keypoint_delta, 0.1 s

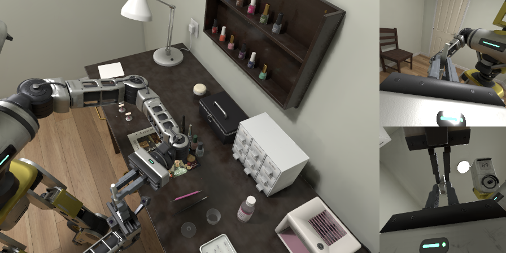R -151 645 298, 0 -100 0, -63 0 78, 19. L -146 600 303, -69 -5 -72, -72 -1 69, 14. Camera 889, 4 75 66, 100 -5 0

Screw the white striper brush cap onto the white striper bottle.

R500500500489500515512500485 L500500499488500512509500491
